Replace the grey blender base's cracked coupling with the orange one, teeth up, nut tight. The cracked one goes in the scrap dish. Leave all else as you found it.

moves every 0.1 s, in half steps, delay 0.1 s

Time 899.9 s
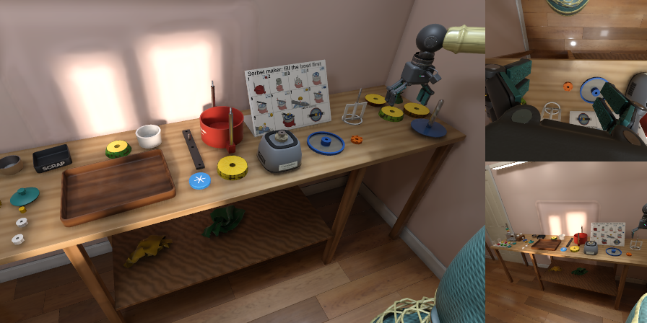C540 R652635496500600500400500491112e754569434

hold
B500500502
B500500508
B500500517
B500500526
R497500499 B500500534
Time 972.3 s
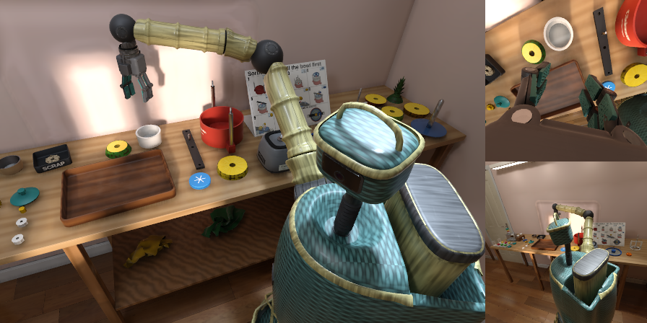C540 R411633503500600499595500469064e529600512

B433504445
R502496499 B430504443
R502498499 B429504442
B429504443
B429504442
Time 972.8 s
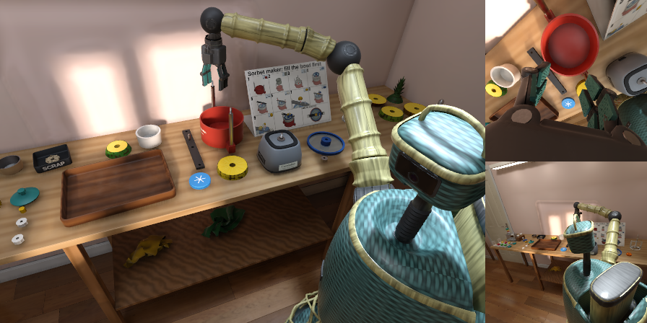C540 R482633529500600499586500449064e598600512

B430504443
B432504445
B436503448
B440503451
B444503454
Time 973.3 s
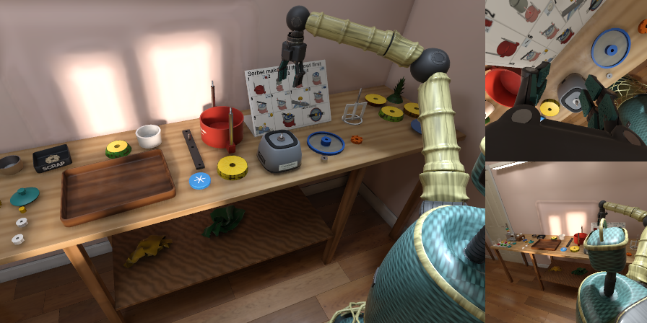C540 R556633538499600499573500432064e666600496

R499498498 B448503458
B454502464
B461502470
R493502500 B468501474
B475501480
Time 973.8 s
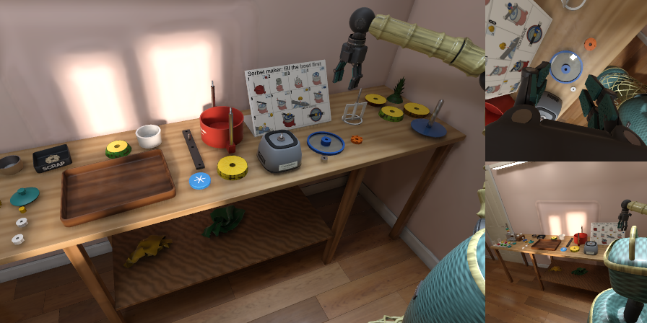C540 R610633534499600500562500421064e713600476

B482501486
R493500500 B490501492
R495500499
hold
hold
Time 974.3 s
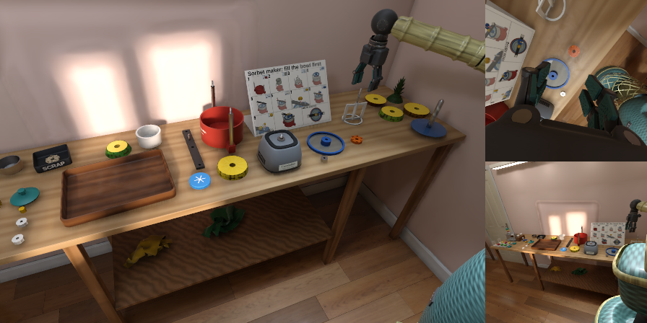C540 R624633531499600500559500419064e725599469

hold
hold
hold
hold
hold
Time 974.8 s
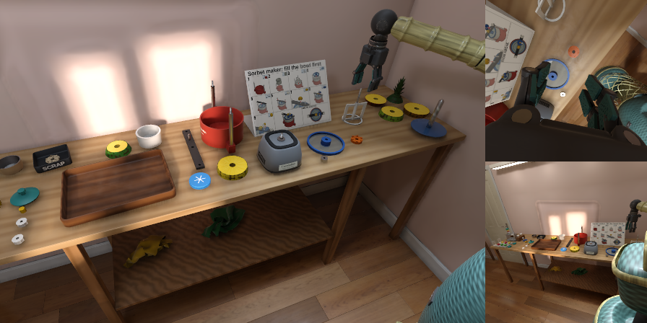C540 R625633531499600500558500419064e725599469

hold
R503518498500502500500 B500500500
R508540498500504500500
R513566499500508500500
R516586500500512500503
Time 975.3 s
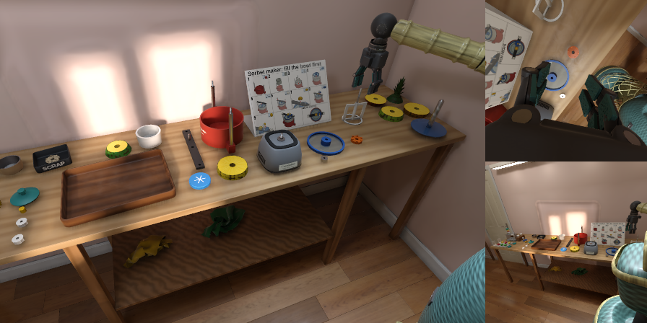C540 R626637531500600500557500418064e727601469

R518596499500512500500e538536517
R519600496500512500504e539540519
R520602498500512500500e535540516
R520602498500512500500e532538516
R517596497500512500500
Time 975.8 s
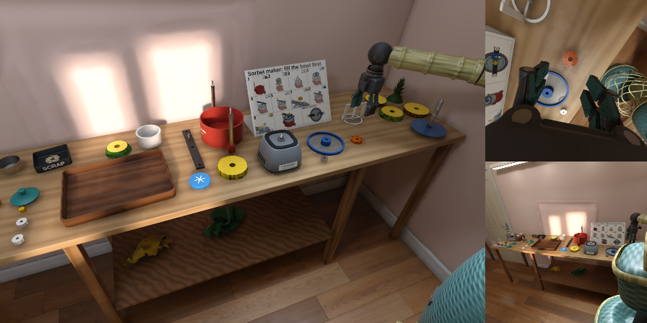C540 R631663531500600500547500412068e737610473

R517588497500512500500
R512566497500508500500
R508542498500504500500
R503520498
R502508499500502500500
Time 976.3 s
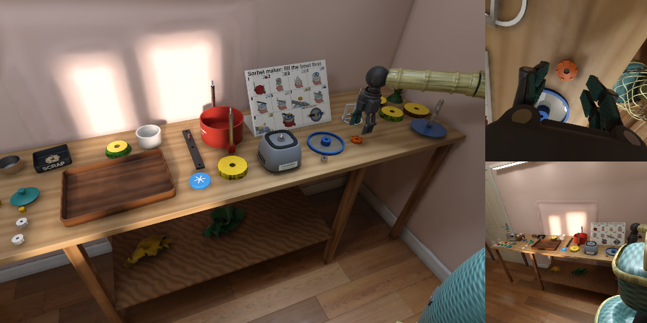C540 R635684530500600500540500408068e742616476

R500502500
hold
R499498498
hold
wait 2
R498518497e504514507
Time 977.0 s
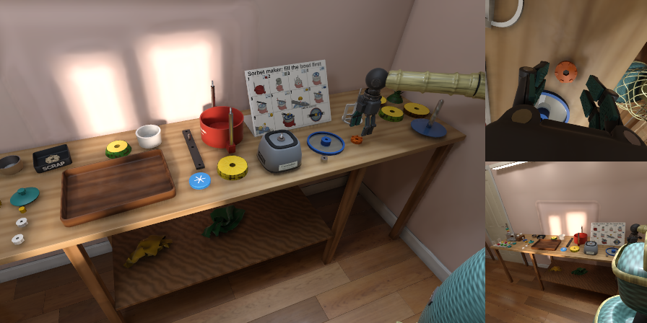C540 R635685530500600500539500408068e742617476

R496540498
R497554499
R499550498
R498540497
R499528498
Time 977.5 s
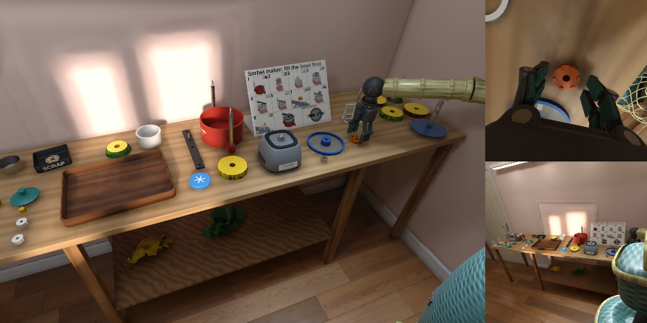C540 R635696530500600500539500408068e742620478

R499516498
hold
hold
R500498500501500502460
R500498500500500500460
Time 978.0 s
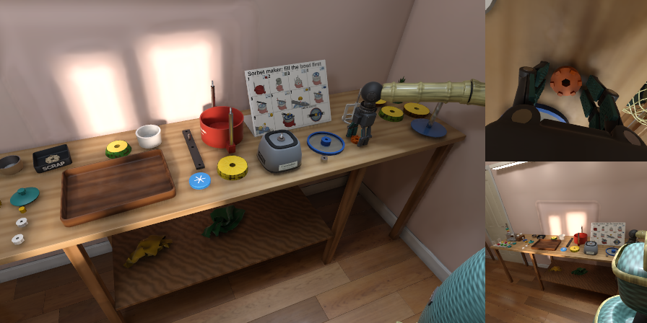C540 R635700530500600500539500408068e741621479

R500498500500500500460
R499498498500500500460
R501498497500500500490
R499500498500500500490
R499500498500500500490
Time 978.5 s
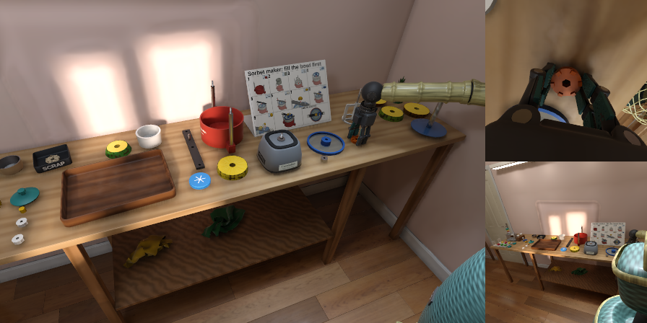C540 R635700530499600500539500408049e742621479

hold
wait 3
R500478500
R500456500500498500500e503492494
R499426498e503484489
R498408497500498500500e501476486
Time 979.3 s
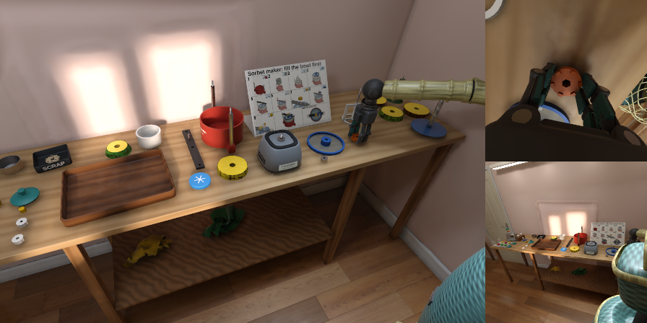C540 R635695530499600500539500408049e742620478

R498396497500496500500e494468482
R499392498e491464480
R496390498500498500500e486462480
R492392495499496498500e480462482
R477400488e466458483
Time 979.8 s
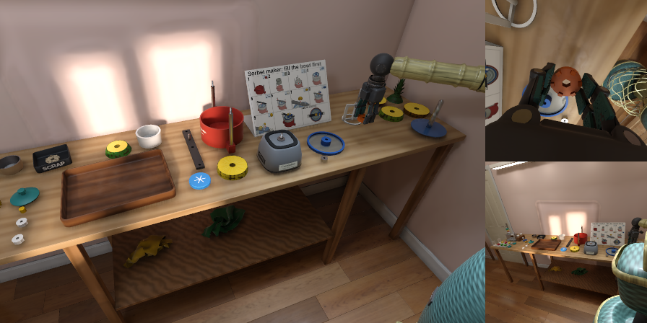C540 R634668530499600500542500409049e741612473

R457406482500496500500e453456484
R434426474502496499500e438456486
R417448466502496499500e428460489
R405476461500496500500e423468492
R399490460e423474495
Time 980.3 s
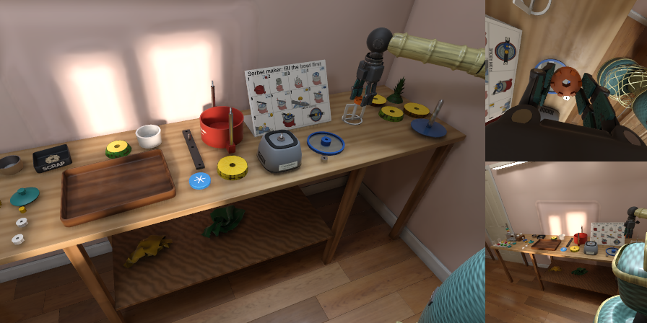C540 R621646524500600500545500411049e727600469

R398498458501496502500e421480496
R398498458501496502500e420482494
R399500460e418486491
R399500460500498500500e415488490
R399500460500496500500
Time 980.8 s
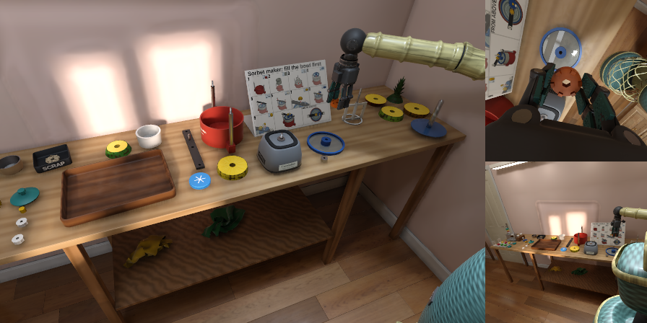C540 R594644514500600500547500412049e704594467

R399500460501496502500
R400500457499496503500
R401498459
R399500460501498502500e411506483
R399500460501496502500e408512482
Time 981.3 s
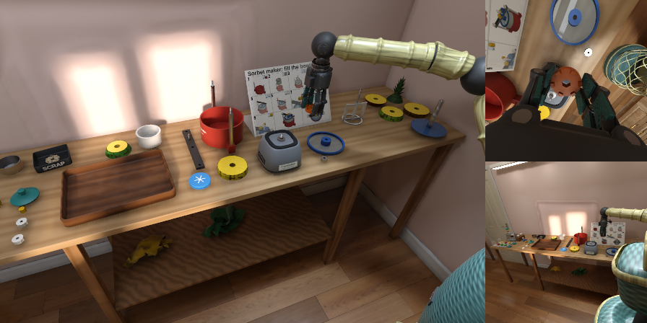C540 R566644502500600499550500414049e680592462

R405500461e411512479
R413500463500498500500e417512477
R434500471500498500500
R457500482
R479498492
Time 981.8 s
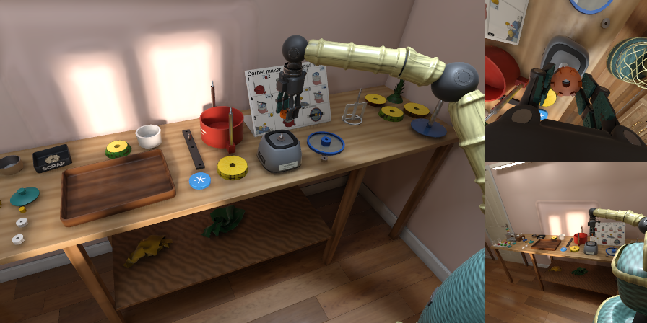C540 R542645493500600500552499415049e657596457

R492498495
hold
hold
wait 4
R502500499
hold
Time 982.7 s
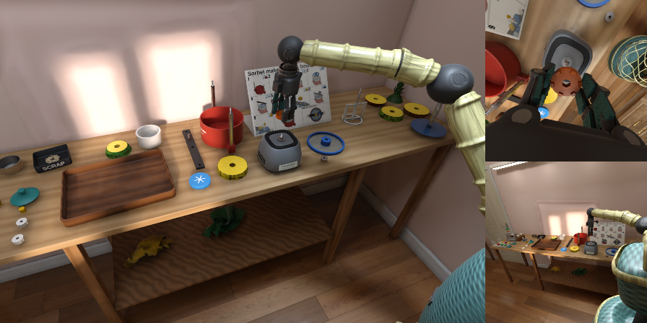C540 R539644491500600499553500415049e654596456

hold
hold
R501520502
R505544504
R509566507
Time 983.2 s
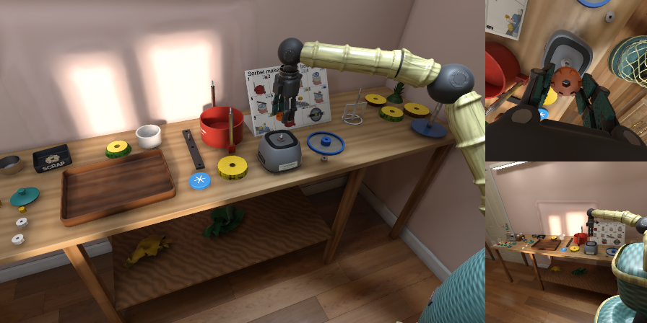C540 R540648492500600500553500415049e654596456

R509576507e518518527
R506566503
R502550503
R500534500
R501528497
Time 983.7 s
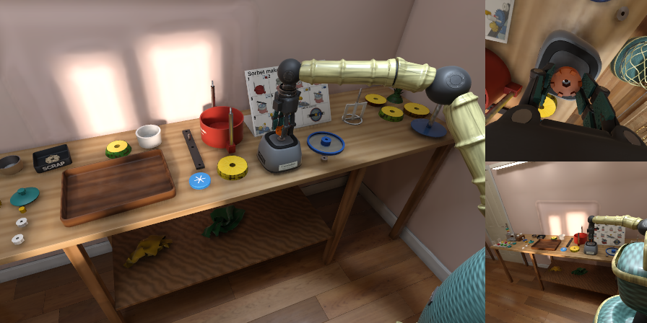C540 R541664493500600499553500415049e657600461

R500524500
R500520500
R500516500
R502518499
hold
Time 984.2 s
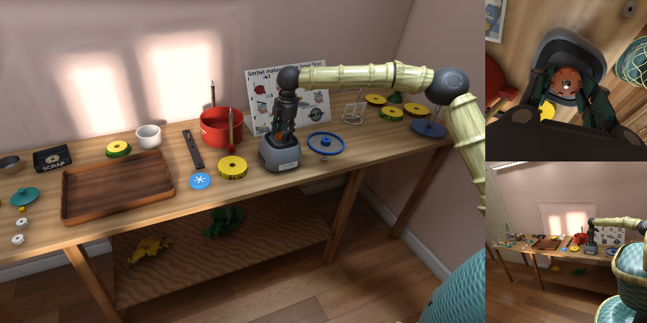C540 R541670493499600499553500415049e657601462

R502502499
hold
R501502502
R501502502500500500515
hold
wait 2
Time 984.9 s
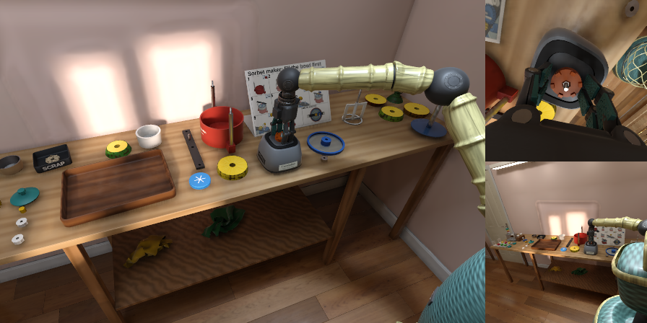C540 R541671493499600499552500415065e658602463

R499496498
R499480498
R502458499
R508432498500496500500e507486489
R517418497500492500496e517482490
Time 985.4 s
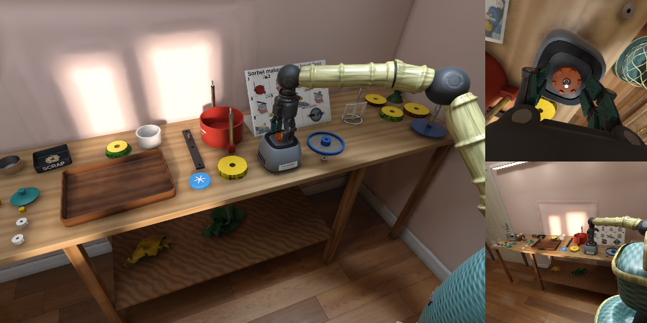C540 R541667493499600499552500415064e658600462

R548436499500482500500e549478501
R581466499500472500496e584480516
R599488499500466500500e601488526
R599496499500464500497e604494527
R598500498499464498500e603502525
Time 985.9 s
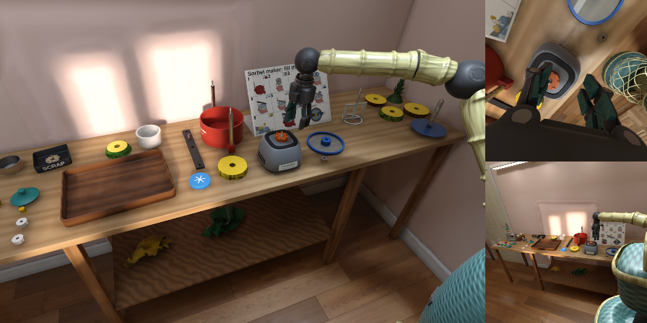C540 R557654493499600500568501427057e674596464

R598502498499464498500e600508524
R590512498499464498500e590514523
R578522498499462498496e581522524
R562538498502462499500e566528526
R548554499500464500500e550532526
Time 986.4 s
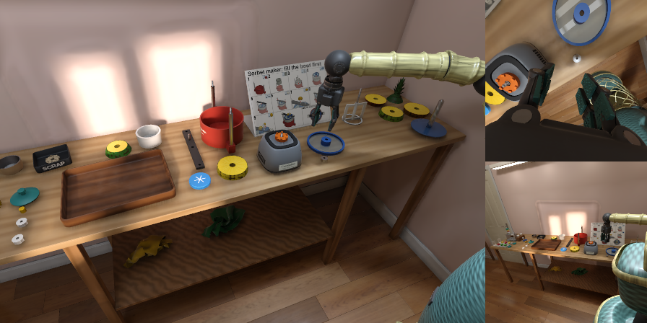C540 R582656492499600499589500454050e700598470

R532572500499464498500e532538527
R516586500499464498500e516542530
R504592500499466498500e506540529
R502588499500470500500e499538526
R499568498500476500500e500530519
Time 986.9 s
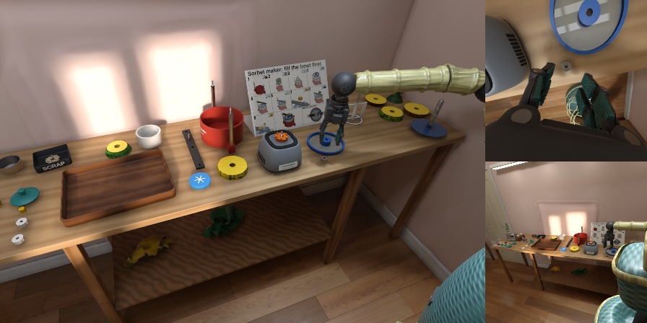C540 R590676492500600499599500487050e708608478

R499542498500484500500e498520513
R501520497500492500500
R501510497
R500502500
hold
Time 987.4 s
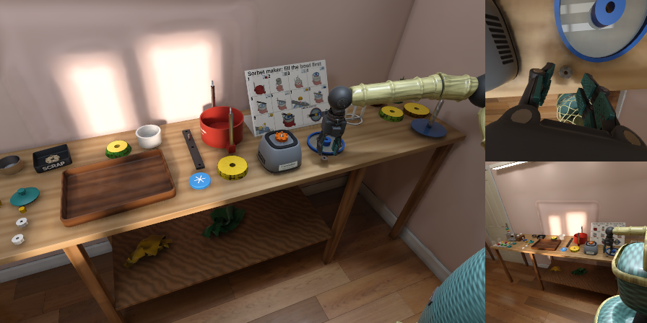C540 R590687492500600499600500500050e708613481

hold
hold
R498512501500494500495
R498526501500490500492
R498536501500490500500
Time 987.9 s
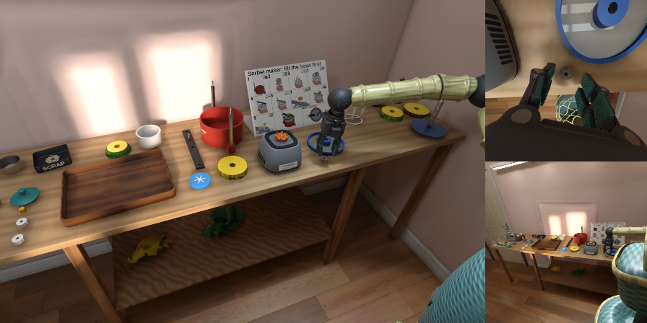C540 R590689493500600499600500503042e708614481

R498538501500492500500
R498534501
R500524500
R499512498
hold
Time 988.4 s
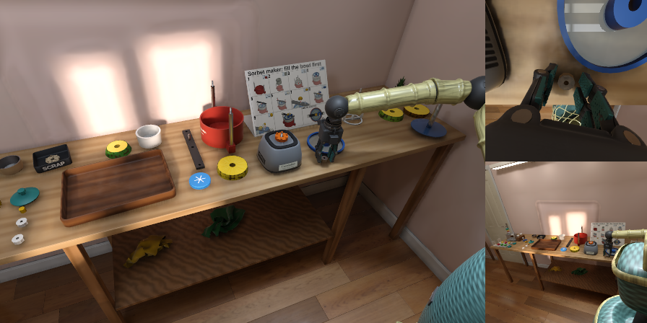C540 R589698493500600499600500507042e707617483

hold
R502498499502500499474
hold
hold
hold
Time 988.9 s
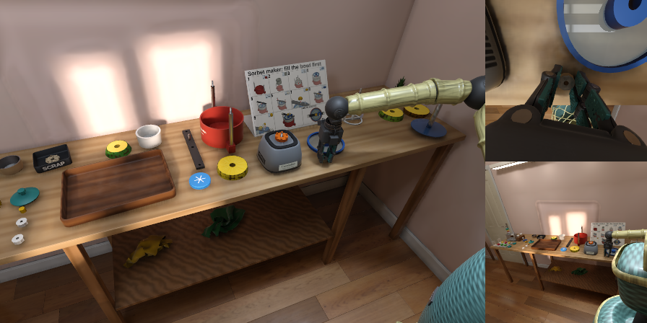C540 R589698493500600500600500507026e707616483

hold
hold
R499480498500498500500
R499456498500496500500e507494496
R499428498500486500500
R500410500500478500500
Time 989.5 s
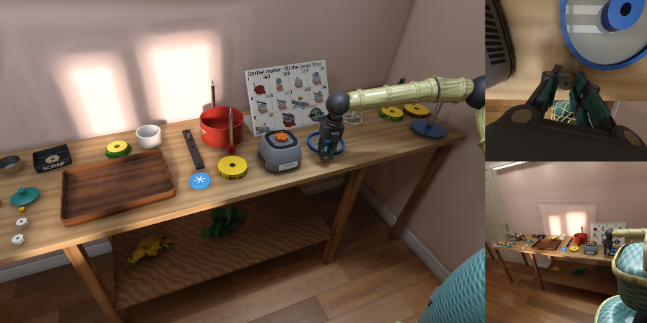C540 R589691493500600499599500510025e707616482

R499398498500472500500
R496396498500470500500e502480487
R487396498500468500500e488480488
R477402500500466500500e473478486
R457414498500466500500e451478485
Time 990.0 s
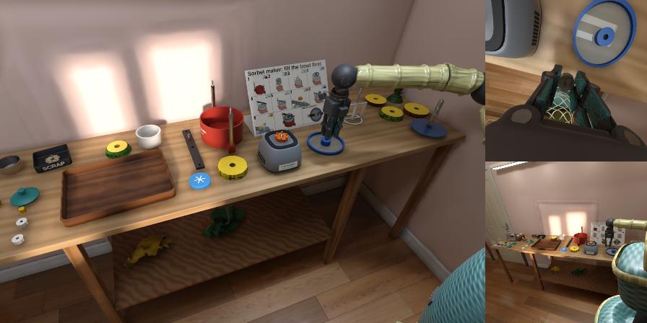C540 R588664493500600499593500537025e708610479

R438430497502466499500e432480487
R416452499502466499500
R401474501500466500500
R395490499500470500500
R392498499501472502500
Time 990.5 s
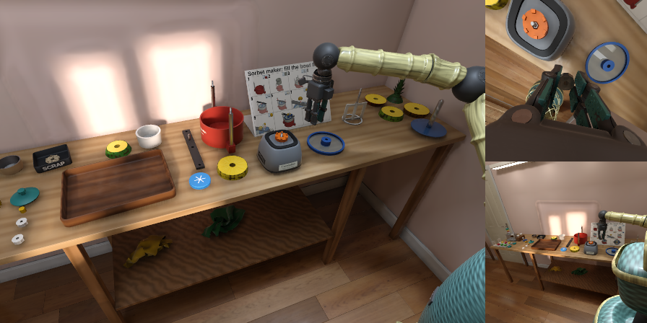C540 R567649493501600499576500565025e688605475

R397500498501474502500
R407502499503476501500e404520483
R432502499503482501500
R458502499501490502500
R479500501501496502500
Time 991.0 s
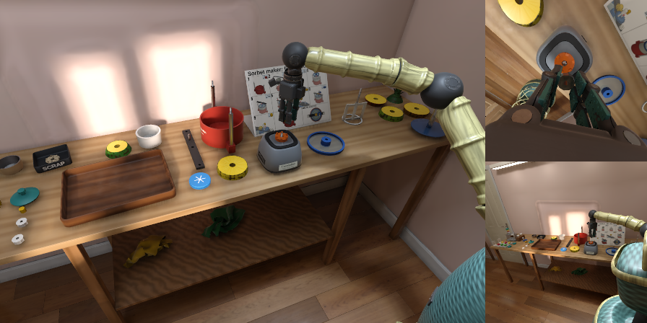C540 R544650493501600499561500579025e661609470

R488500500501496502500
R493500500
R497500499
hold
hold
R498512501
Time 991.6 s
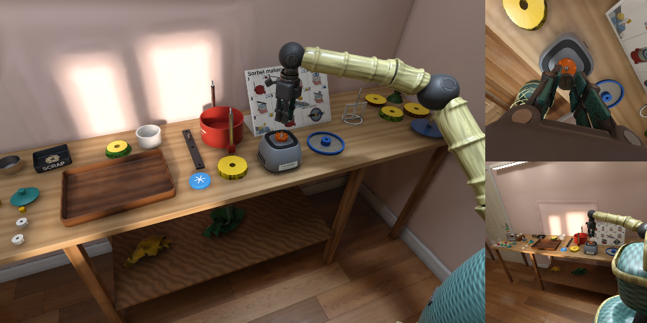C540 R541650493500600500559500581025e658609469

R497524499
R497538499
R498542501
R500536500
R499524498
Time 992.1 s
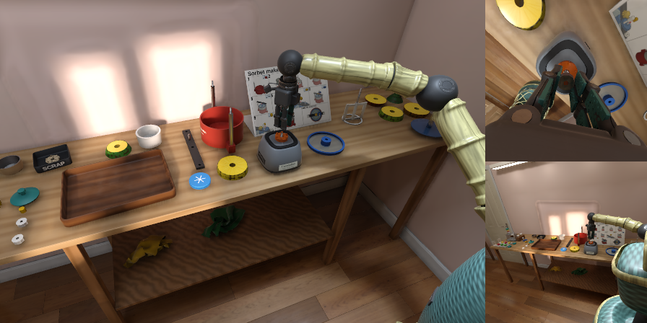C540 R541657493500600500559500581025e658612471

R499512498
R499504498
hold
hold
hold
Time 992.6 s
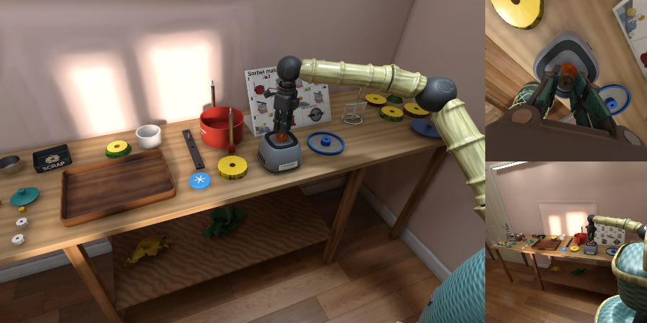C540 R541661493500600500559500581025e658612472

R502504499
R503510501
R503512501
R500512500e501510506
R499512498e500510507
R500512500500502500500
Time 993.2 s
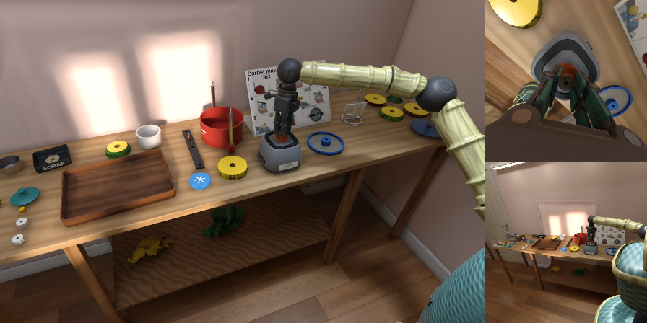C540 R541663493500600500559500581025e659614472

R500506500500508500500
R500504500500520500500
R500504500500554500500
R500504500500588500500e499482487
R500504500500604500500
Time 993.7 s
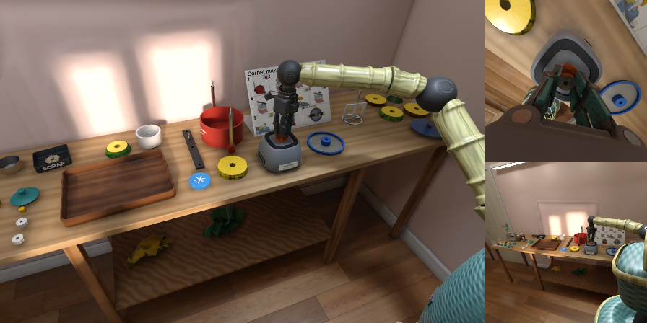C540 R541664493500600500574500567025e659612472

R500504500500608500500
R499504498500610500500e496472477
R499502498500610500500
R499502498498610501500
R499502498498610501500e494472474
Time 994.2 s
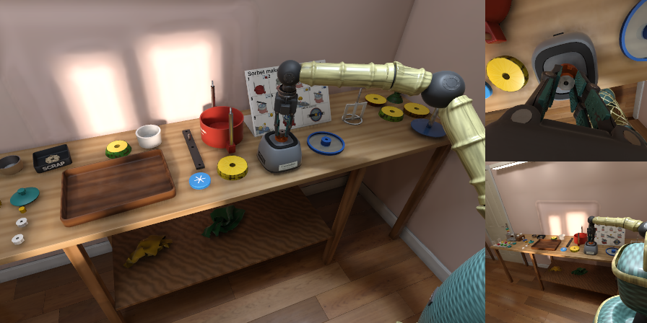C540 R541665493500600500596500474025e658605466

R500502500500610500500
R499502498500610500500
R499502498500610500500e487470466
R497502499499610498500
R497502499499608498500
